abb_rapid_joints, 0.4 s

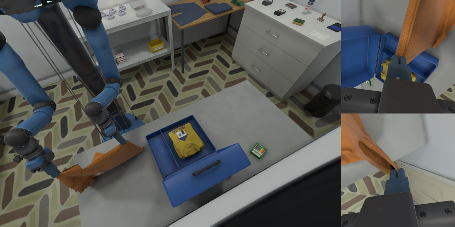R joints -8 16 107 2 -95 -81, 605 -138 1117, 47 10 -88, 88 -4 47, 2. L joints -16 5 114 -21 -97 -66, 527 171 1076, 43 24 -87, -86 -20 -47, 2. Torso joints 842. Base. Camera 938 368 1823, -54 11 -83, 30 95 -8
T_ROB_R: MoveAbsJ [-7.6,16.5,107.1,2.0,-94.7,-81.0], vmax, fine, tool0;
T_ROB_R: g_MoveTo 2.2;
T_ROB_L: MoveAbsJ [-15.7,5.3,113.9,-20.6,-97.2,-65.7], vmax, fine, tool0;
T_ROB_L: g_MoveTo 1.8;
Set_torso [841.6];
Set_base [0.0,0.0,0.0];

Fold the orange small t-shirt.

T_ROB_R: MoveAbsJ [-3.9,14.9,114.6,5.0,-100.6,-80.9], vmax, fine, tool0;
T_ROB_R: g_MoveTo 0.0;
T_ROB_L: MoveAbsJ [-23.4,6.3,120.9,-28.0,-109.6,-61.8], vmax, fine, tool0;
T_ROB_L: g_MoveTo 0.0;
